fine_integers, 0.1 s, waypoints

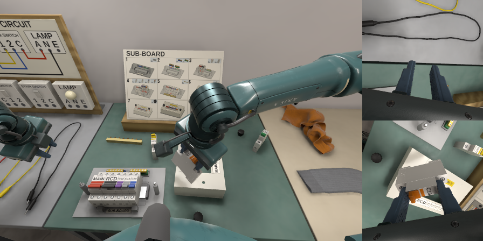R 353 -70 180, 24 7 -97, 80 55 23, 46. L 476 363 124, 34 11 -94, 92 -24 30, 27. Base. Head -7 43. Camera 112 -11 542, 73 -9 -68, -13 -99 0
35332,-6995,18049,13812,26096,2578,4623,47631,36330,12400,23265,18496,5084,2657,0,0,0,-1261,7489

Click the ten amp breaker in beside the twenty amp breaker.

35352,3976,17236,20870,21573,-699,3626,47638,36310,12381,23258,18493,5070,2657,-13,-13,4,-1278,7486
